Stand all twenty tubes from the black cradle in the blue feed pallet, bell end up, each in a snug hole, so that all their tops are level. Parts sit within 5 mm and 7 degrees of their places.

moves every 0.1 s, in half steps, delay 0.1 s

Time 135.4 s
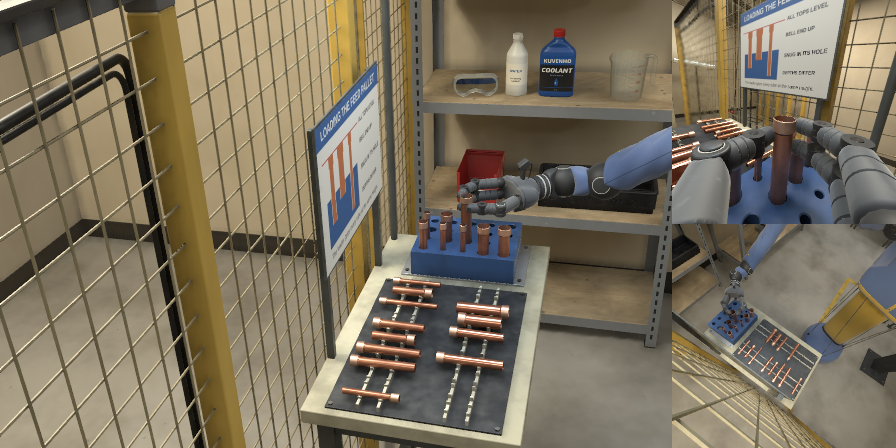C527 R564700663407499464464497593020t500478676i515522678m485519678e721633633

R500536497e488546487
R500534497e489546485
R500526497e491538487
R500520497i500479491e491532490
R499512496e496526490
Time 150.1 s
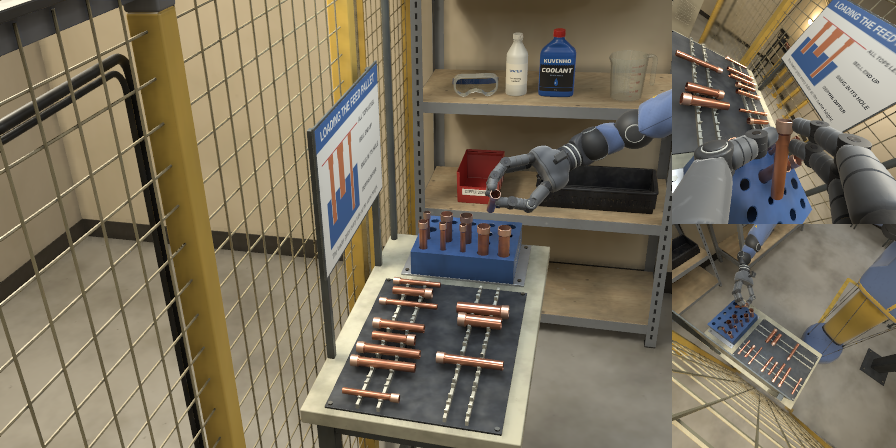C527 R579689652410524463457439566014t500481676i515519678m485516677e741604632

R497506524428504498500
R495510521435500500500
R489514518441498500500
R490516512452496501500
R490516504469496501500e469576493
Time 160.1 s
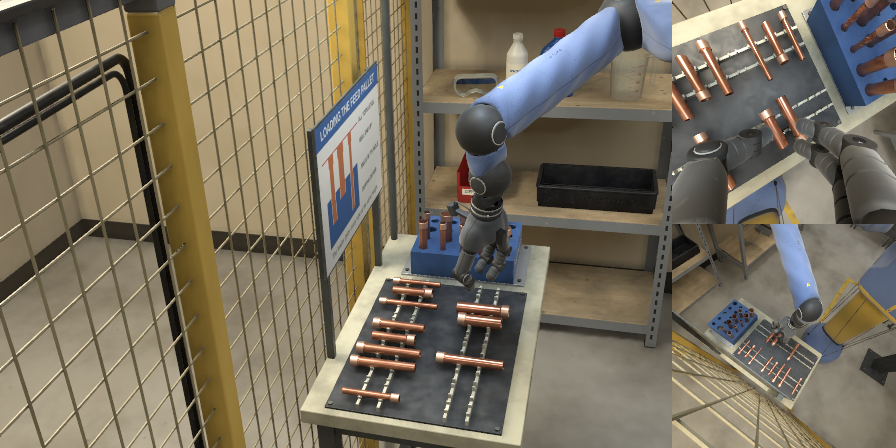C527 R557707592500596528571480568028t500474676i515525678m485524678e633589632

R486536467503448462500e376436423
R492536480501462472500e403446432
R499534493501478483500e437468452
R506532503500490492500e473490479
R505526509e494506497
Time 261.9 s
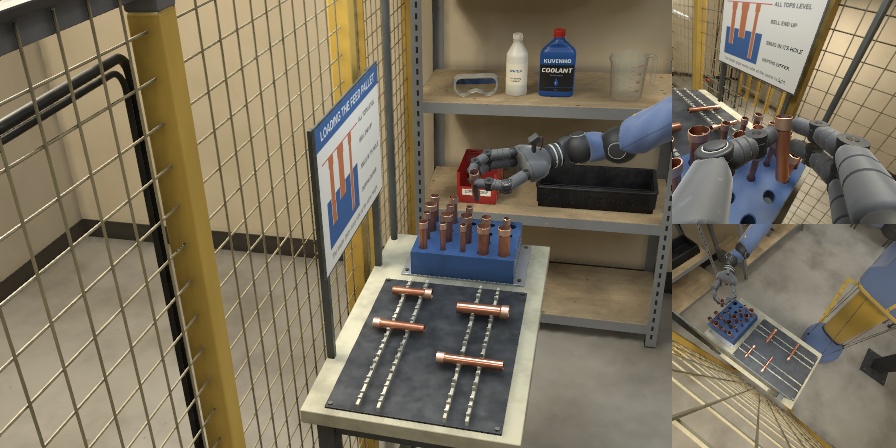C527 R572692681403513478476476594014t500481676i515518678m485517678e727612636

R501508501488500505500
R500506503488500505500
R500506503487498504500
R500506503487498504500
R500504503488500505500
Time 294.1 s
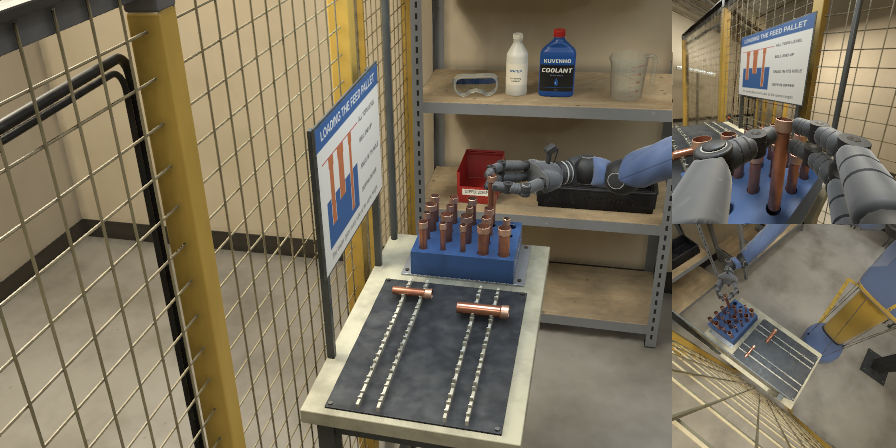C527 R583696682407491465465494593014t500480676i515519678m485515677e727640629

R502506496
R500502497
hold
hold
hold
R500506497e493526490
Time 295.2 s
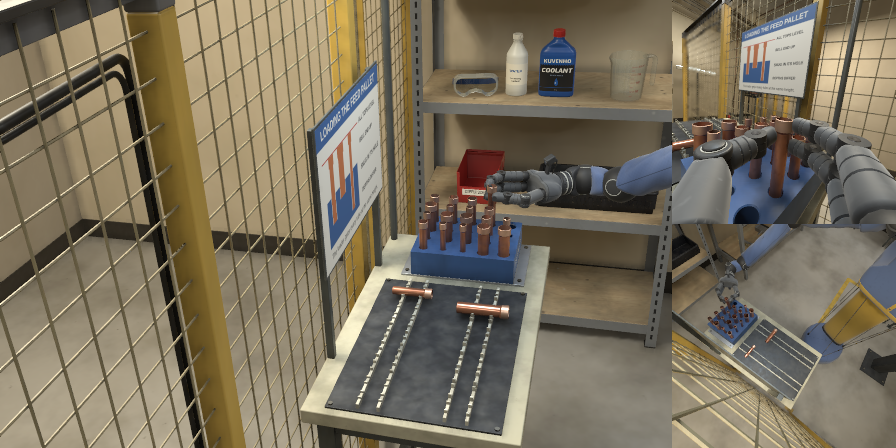C527 R583704682407491465465494593014t500480676i515519678m485515677e726648626

R501524499
R500518497
R499512496
R502508496
hold
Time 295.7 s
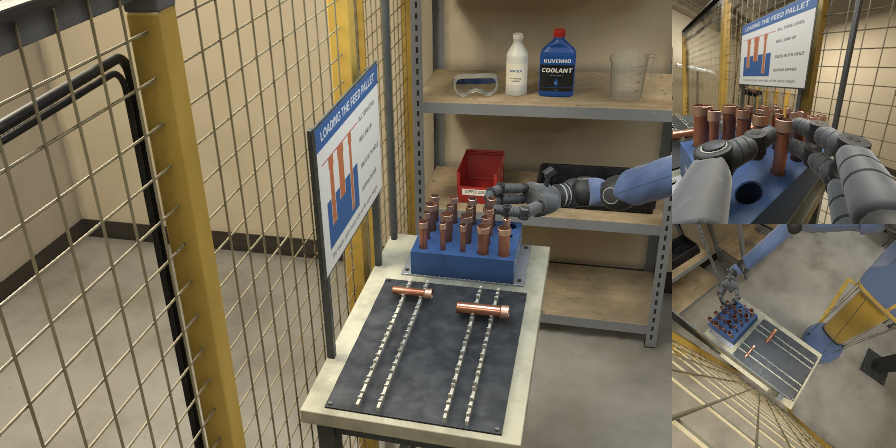C527 R583711682407490465465494594014t500480676i515519678m485515677e723653624

hold
hold
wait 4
Rt500510497i500492497m500492497
Rt500501500i500499500m500499500
Rt500499500i500502500m500501500
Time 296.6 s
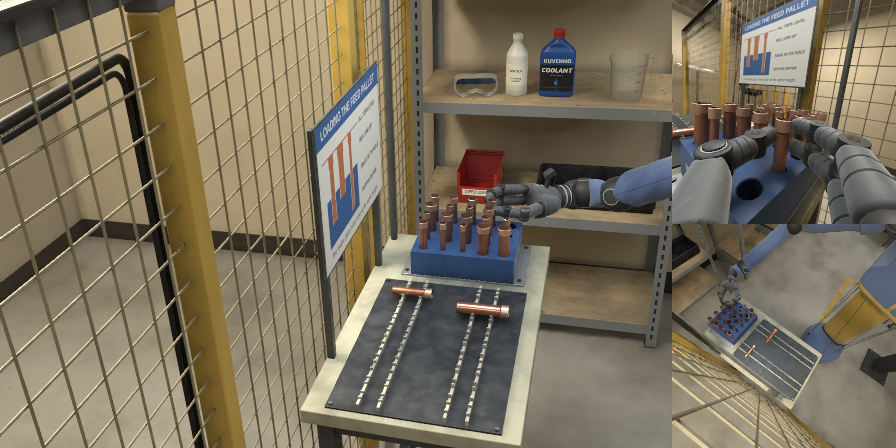C527 R583712682407491465465494594015t500480676i515519678m485515677e723654624

Rt500498500i500503500m500503500
Rt500497499i500504499m500504499
Rt500493500i500507500m500510500
hold
hold
hold
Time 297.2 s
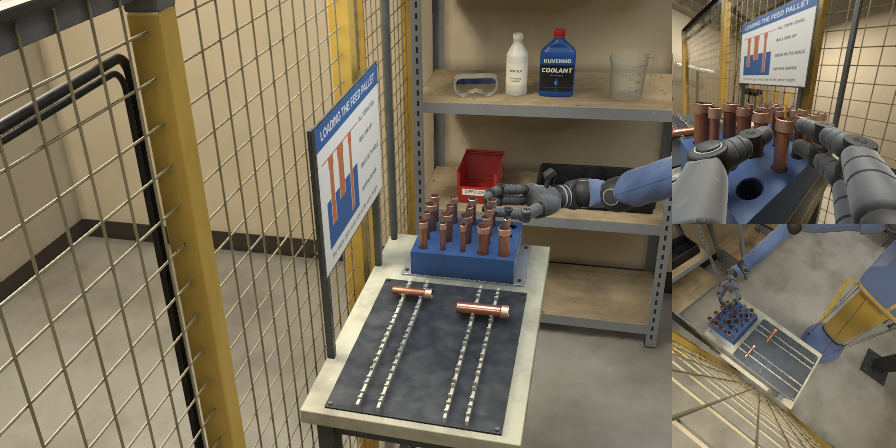C527 R583712682407491465465494594030t500473677i515526678m485524678e723654624

hold
R507496499m500501500
R518494505e505516490
R531488510
R540478512
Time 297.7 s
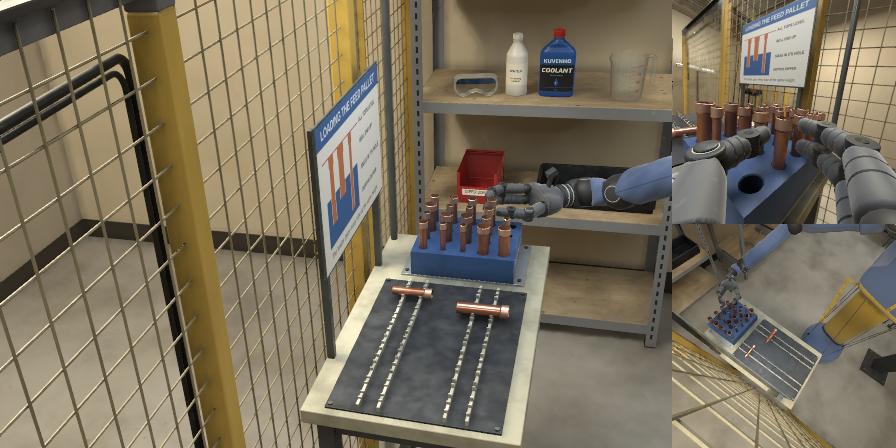C527 R585711683407490465465494594034t500471677i515527678m485527678e725654623

R542464510511502498500
R534454507526502496500
R516442496543500491500e540414523
R494438478556498487500e541396525
R480440466564496485500
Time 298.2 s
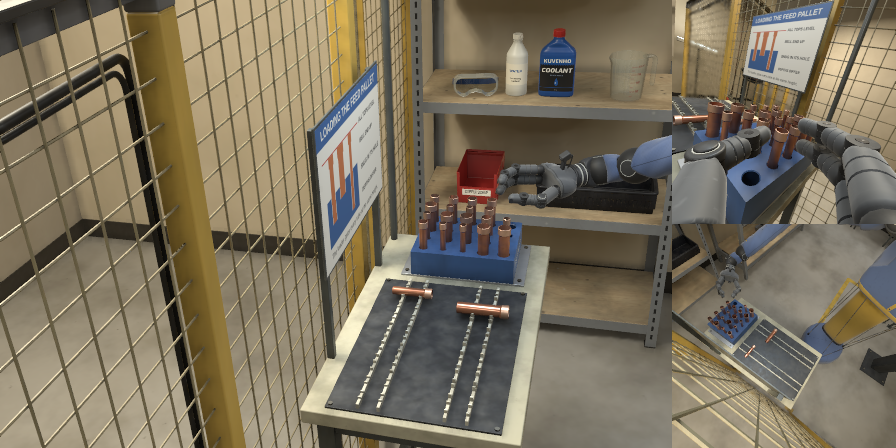C527 R592702685406502465466475591034t500471677i515527678m485527678e735642625

R475454461559494484500
R474464462553492484500
R469468460552490486500
R465468459553488484500
R458472451555482483500
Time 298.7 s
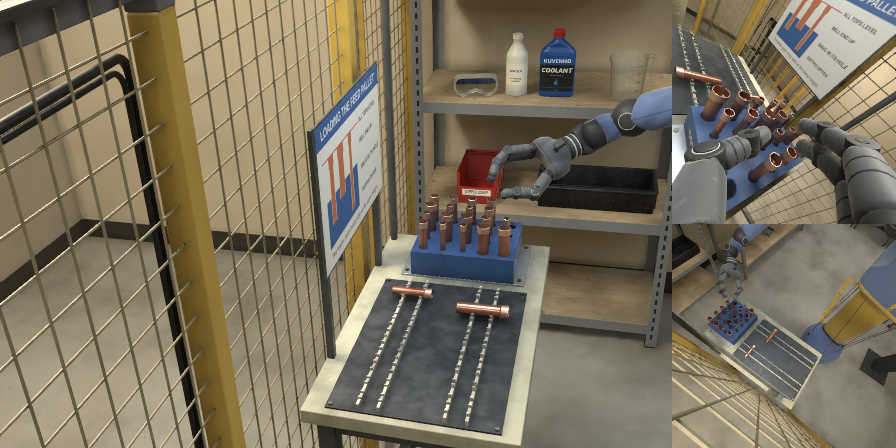C527 R585692675410530468456439566034t500471677i515527678m485527678e742617630

R454474447556478481500
R449478444558476480500
R442480439561470477500
R436484436563464475500
R430490432564458472500
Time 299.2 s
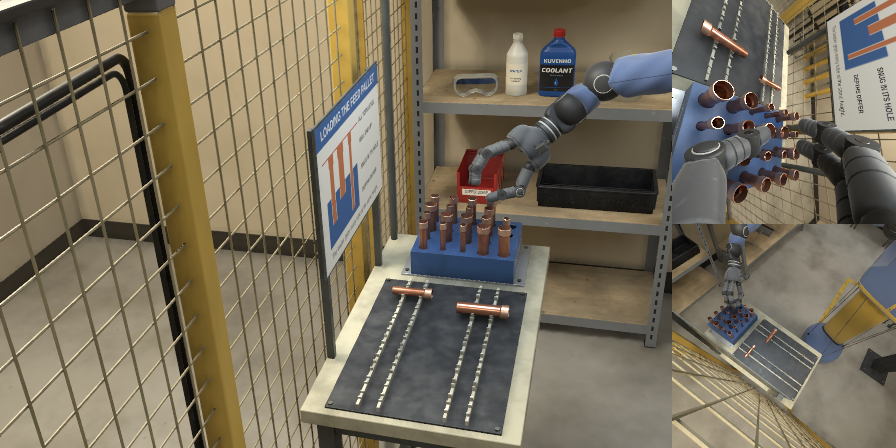C527 R572688661424560475436425516034t500471677i515528678m485528678e736611633

R421496425564452469500e377502534
R420504424562446468500e354500533
R420510427558442466500e332496529
R423518430551440464500e321492520
R427526437543442464500
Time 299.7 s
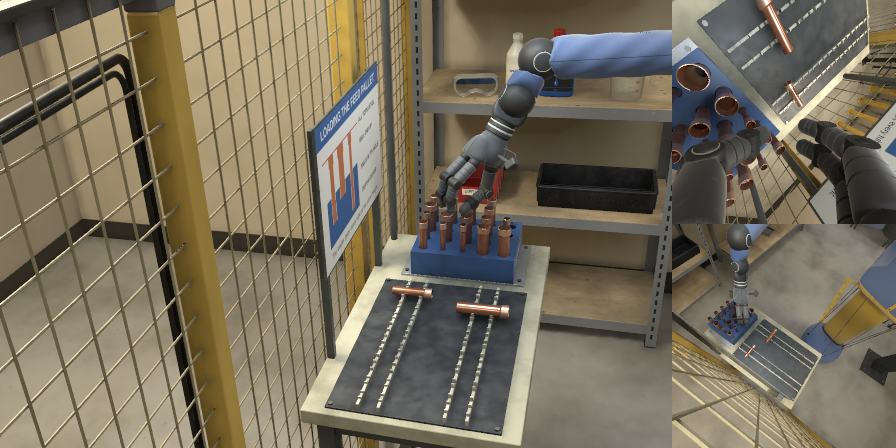C527 R553691644453587487429454447034t500471677i515528678m485528678e705611641

R431532439537442464500
R435540443533446465500e322486486
R440546446527448467500e325466478
R444552451521450467500e327442468
R448556458517454468500e335438458
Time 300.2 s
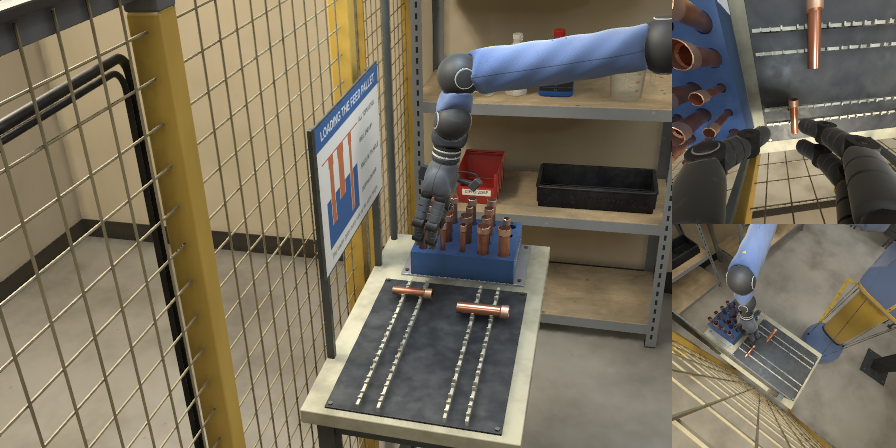C527 R536702630485599499461493408034t500471677i515528678m485528678e661606640

R455562465515460472500e345452452
R470562476511470479500e383468455
R484554488506482486500e421484464
R496540496503492494500e457500480
R502534496
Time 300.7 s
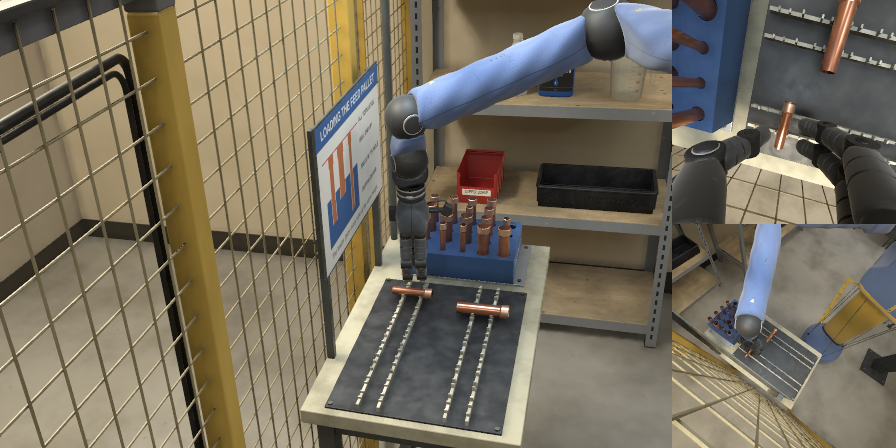C527 R528718624504600507488507401034t500471677i515528678m485528678e627594629

R503516497
hold
hold
hold
R500510497500502500500
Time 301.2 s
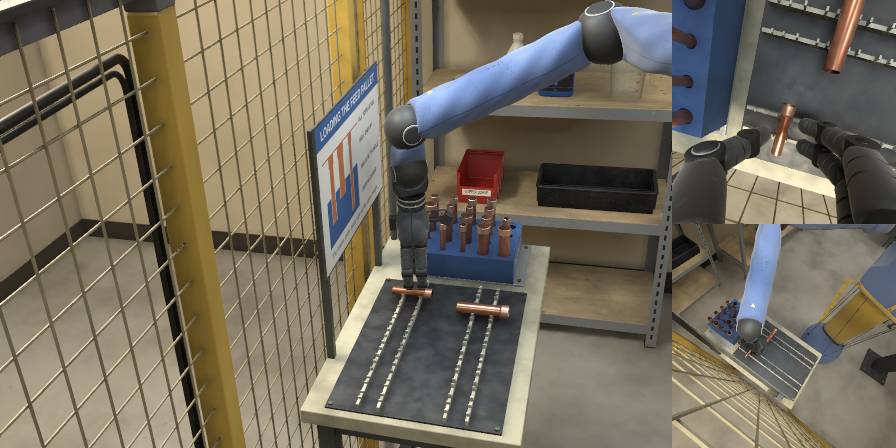C527 R528722624503600507488507401034t500471677i515528678m485528678e625595628

R501522499499502499500
R503528500499502499500
R501526499
R501526499
R500520497
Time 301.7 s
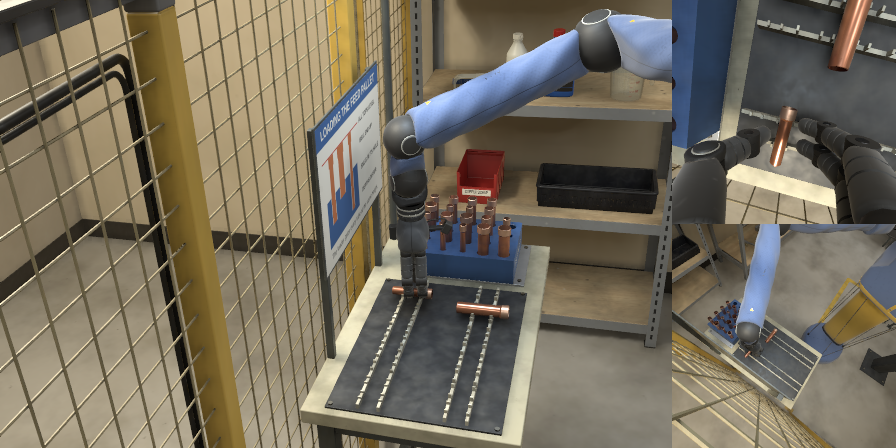C527 R528729624504600506487506401034t500471677i515528678m485528678e624599628

R500514497
R503510497
R503504497
hold
hold
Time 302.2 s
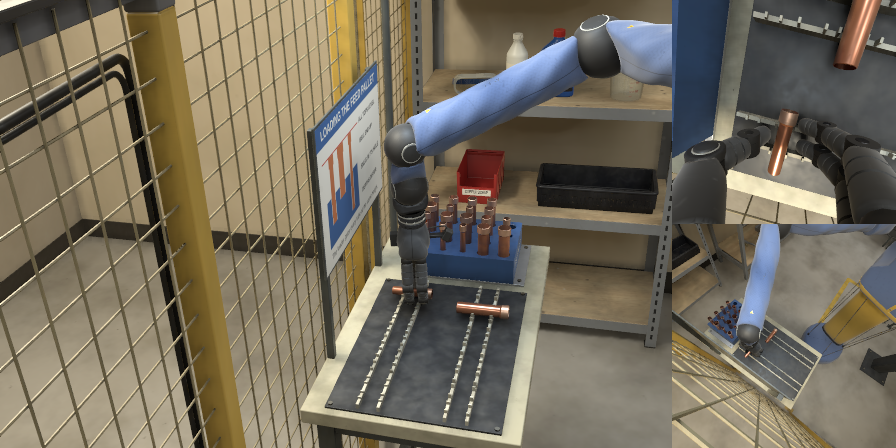C527 R529732624504600506487506401034t500471677i515528678m485528678e624602627

Rt500505500i500495500m500495500
hold
Rt500505500m500495500
Rt500505500i500495500m500495500
Rt500505500i500495500m500495500
Rt500505500m500495500
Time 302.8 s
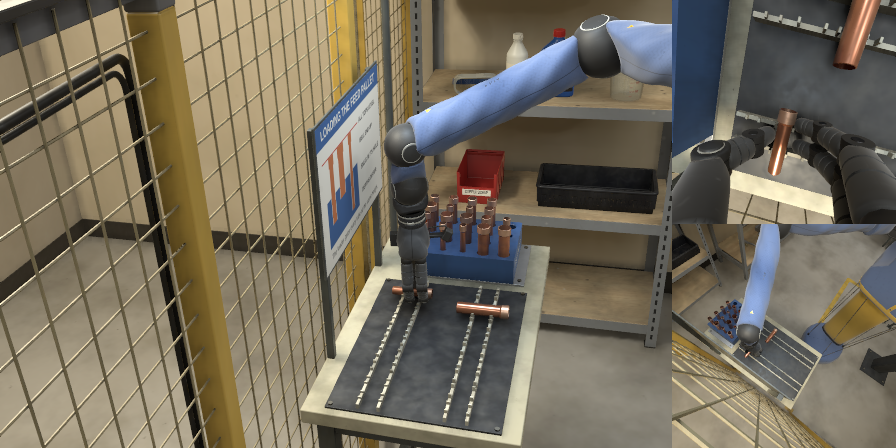C527 R529732624504600506487506401022t500478677i515522678m485521678e624602627

Rt500500499i500501500m500495500
Rt500499499m500495500
Rm500495500
Rm500495500
Ri500499500m500499500
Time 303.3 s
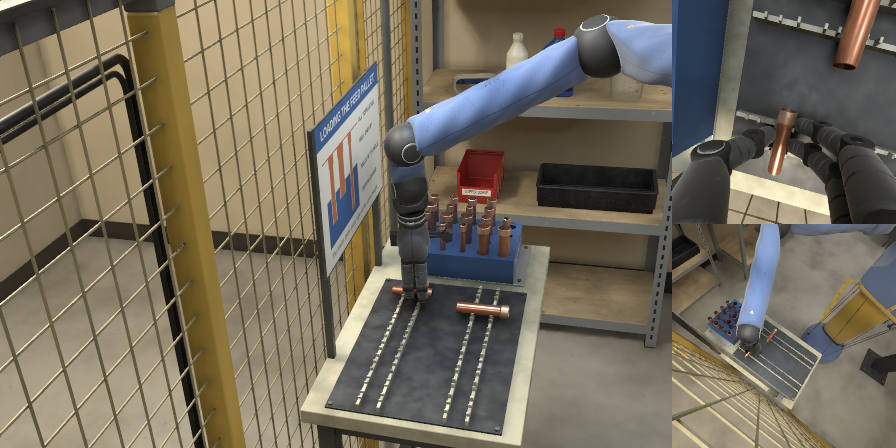C527 R529732624504600506487506401019t500477676i515523678m485515678e624602627

Rt500509498i500493498m500495498
Rt500517494i500487496m500490495
Rt500521491i500483494m500485493
R500490497
R500478497t500519492i500483494m500483493
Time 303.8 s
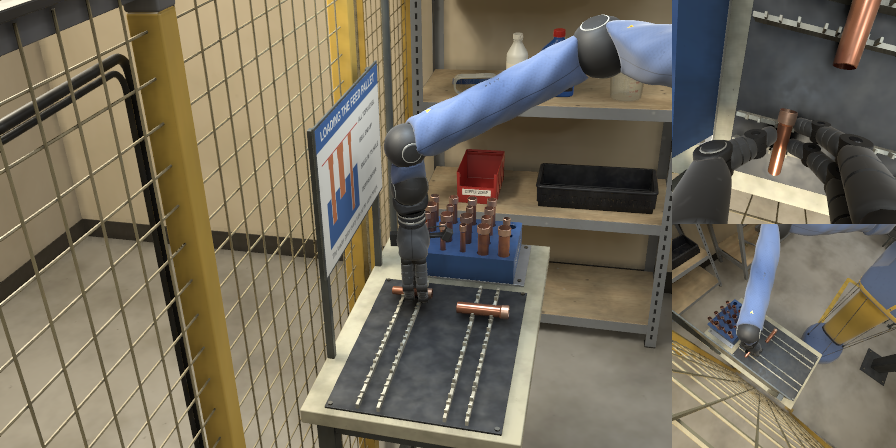C527 R529732624504600506487506401014t500481676i515521678m485514678e624602627

R500462497
R503450497500502500500
R510440502498508504500e523474514
R521436508497516511500e552474528
R538434515492526518500e589472541
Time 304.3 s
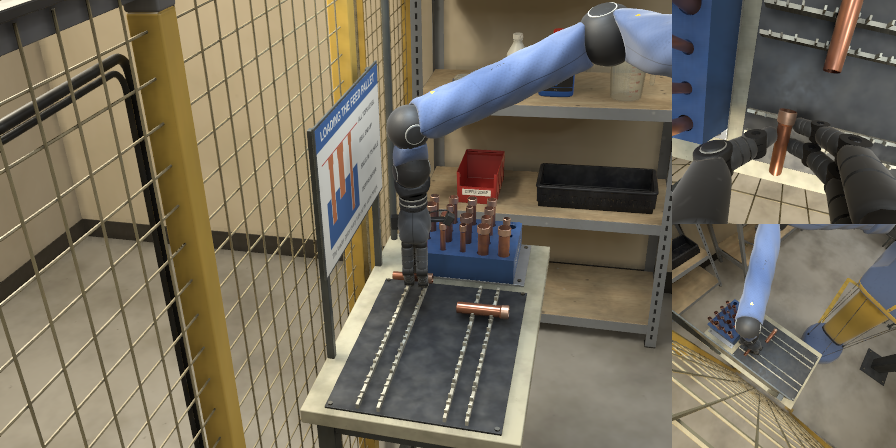C527 R530721625502600505483506402014t500481676i515520678m485514678e627596629

R550432519486536523500e621476547
R558434523482544527500
R563440524477548529500
R562444527475550529500
R562448527472550528500
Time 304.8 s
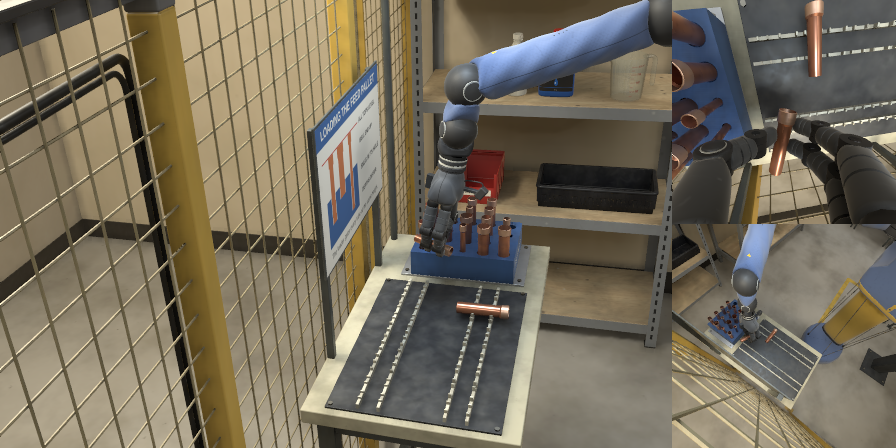C527 R543705631479598495450485415014t500481676i515520678m485514678e661592641

R564452529468552527500
R566456532462552526500e661522499
R570460536455554528500e663522489
R577464541448556529500e665522480
R581466545441558530500
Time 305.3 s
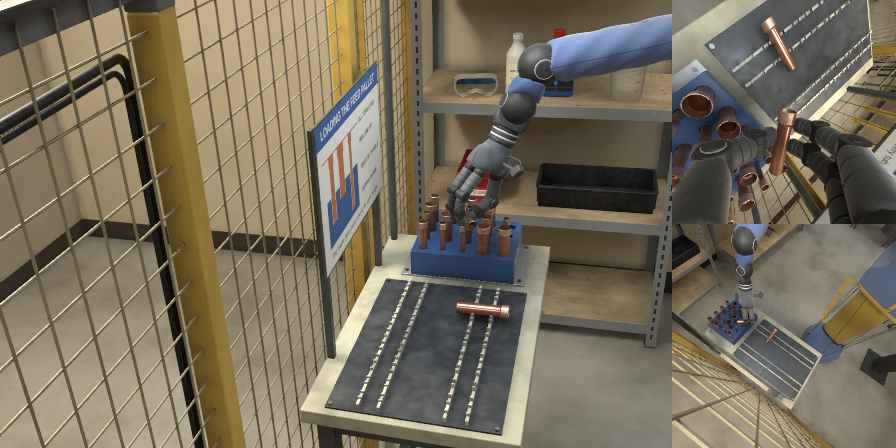C527 R560693640452586481425449458014t500481676i515520678m485514678e703597642

R587474551429560529500
R591482555419560530500
R584494556417552527500
R575502553418542526500
R559510547425530522500
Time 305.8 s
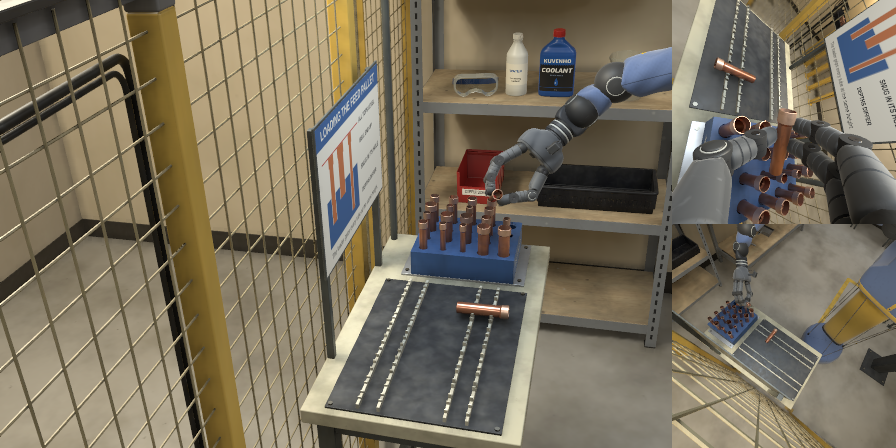C527 R580687653422553467438432538014t500481676i515520678m485514678e740601633

R545518538437520520500
R531522528445516517500
R527522527448514514500
R522526524453510513500e469550507
R513532518458506514500
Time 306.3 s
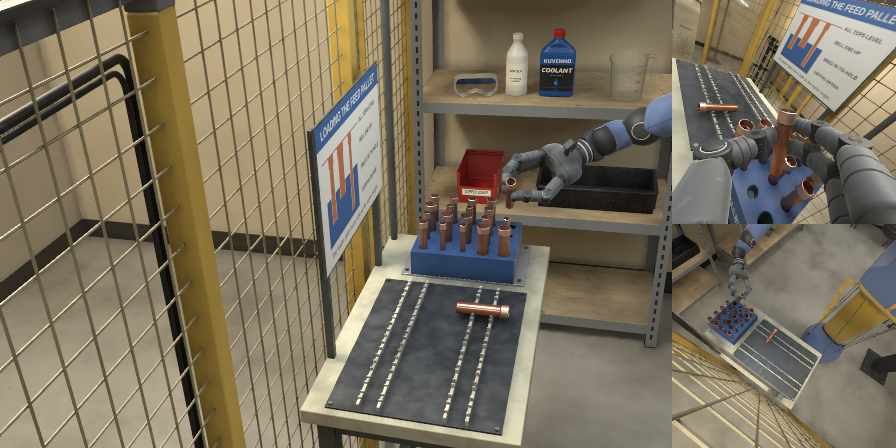C527 R590691663411521461455457578014t500481676i515520678m485514678e745607630

R505534514461504514500
R504540513465502513500
R497546508471502510500
R494550503478500509500
R496544498487500506500
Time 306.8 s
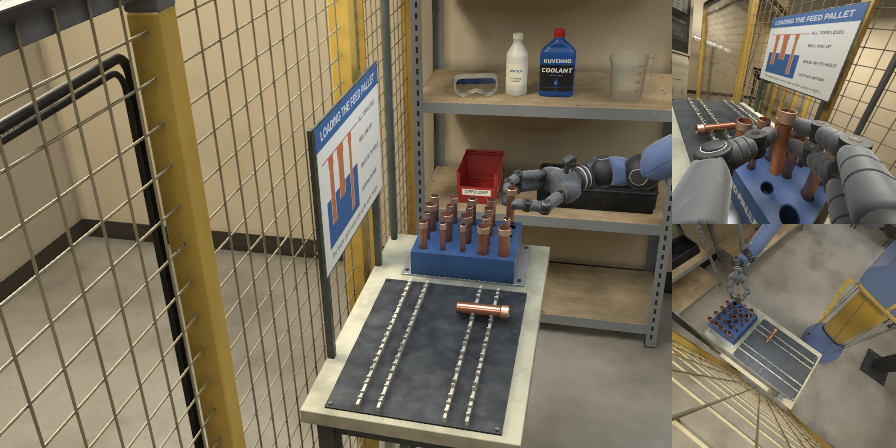C527 R591701667409501459459479589014t500481676i515520678m485514678e735624631

R499530496
R500514494
hold
hold
hold
hold
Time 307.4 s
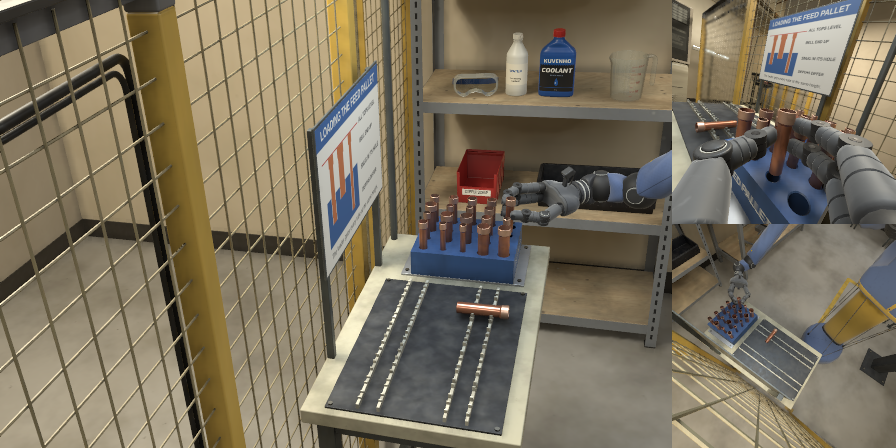C527 R590707667409498459460482590014t500481676i515520678m485514678e731634630

R499498499496500498500
R499500499493500495500e499520493
R497502497493500495500e505522490
R499504496e499522493
R500508497e492526494
R500508497e492524494
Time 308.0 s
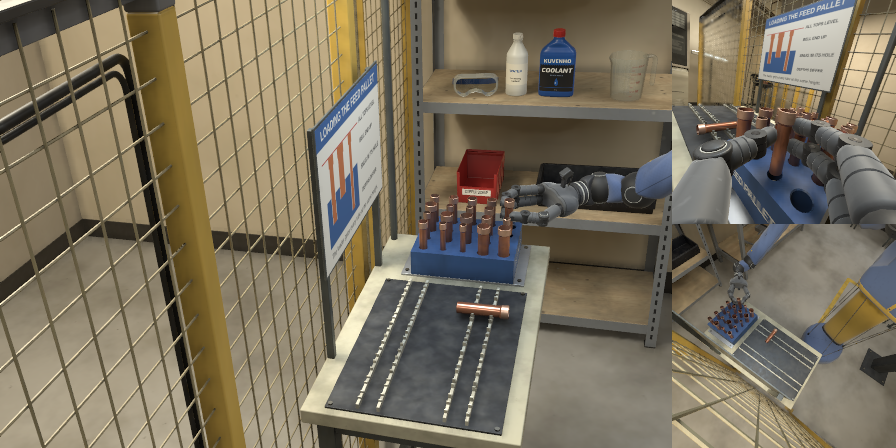C527 R590709667409498459459487590014t500481676i515520678m485514678e732636629

R500514497e493526493
R500514497
R500514497
R500512497
R500508497e496526490
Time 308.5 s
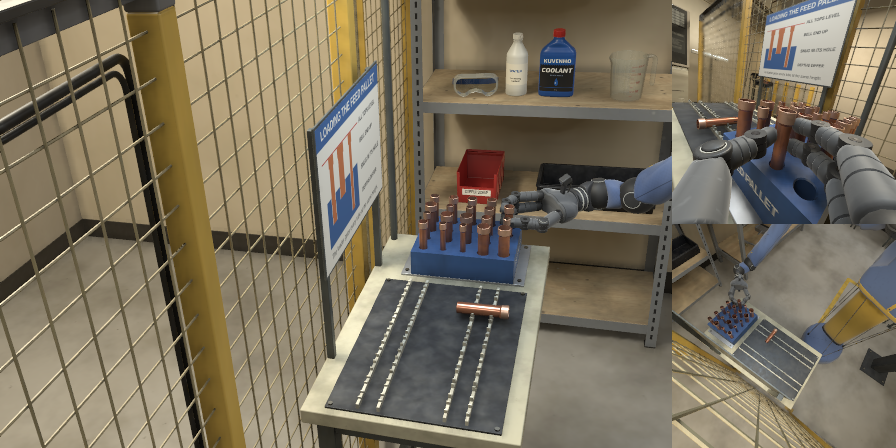C527 R590713667409498459459487590014t500481676i515520678m485514678e731640627

R499504496
hold
Rm500482492
R500498497
hold
Rt500514495i500488496m500486494
